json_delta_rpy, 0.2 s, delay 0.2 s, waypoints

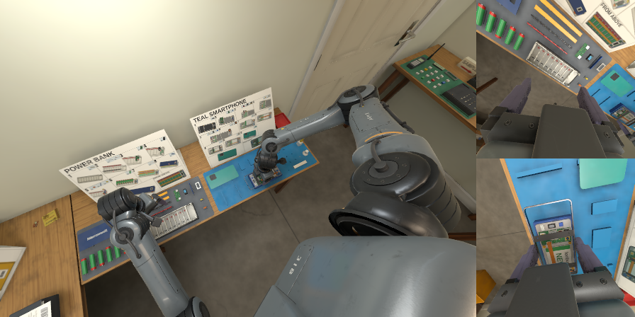R 279 -339 56, 0 0 -100, 91 -41 0, 75. L 495 86 221, 0 0 -100, 0 -100 0, 94. Base. Head -52 66. Camera 197 -47 902, 25 -32 -91, -79 -62 0

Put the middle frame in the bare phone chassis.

{"right": {"position": {"x": -12.9, "y": -31.3, "z": -9.7}, "rotation": {"roll": -0.2, "pitch": -0.2, "yaw": -0.5}, "grip": 0.70}, "left": {"position": {"x": 0.2, "y": -0.2, "z": 0.1}, "rotation": {"roll": 0.1, "pitch": 0.0, "yaw": 0.0}}, "base": {"forward": 0.1, "left": -0.4, "turn_left": 0.0}, "head": {"pan": 0.4, "tilt": 0.0}}
